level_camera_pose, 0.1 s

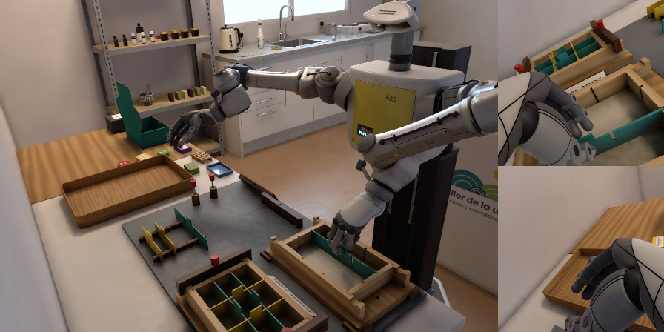R -255 427 1088, -54 57 -61, -75 0 66, 30, tips 15 28 134, 25 74 136, 7 74 136, -12 74 132. L 193 583 736, -14 98 10, 79 5 61, 15, tips 16 -35 134, 26 -66 136, 7 -66 135, -11 -44 67. Base. Camera 1449, -3 43 90, 100 6 0
R436607522446557439425500566030t500500500i500500500m500500500r500500500 L548646434486598510579505561015t500500500i500500500m500500500r500500500 B500500500

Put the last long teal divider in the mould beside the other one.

Lt500501500r500500503
